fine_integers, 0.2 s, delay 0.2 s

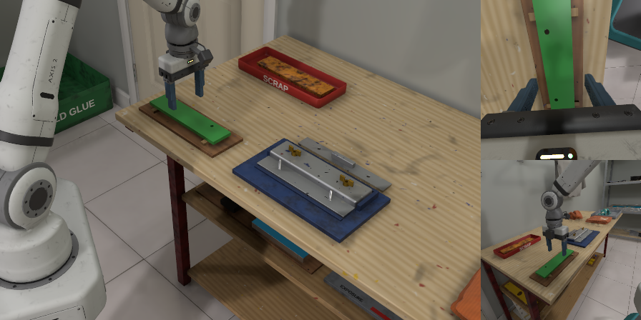R 458 332 841, 0 0 -100, -92 -39 0, 73. Base. Camera 139 -825 1586, 29 73 -62, 93 -37 1
45838,33161,84066,-26159,17367,-24,7303,0,0,0

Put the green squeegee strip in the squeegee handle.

45924,33134,83310,-26176,17385,1,7303,20,0,1
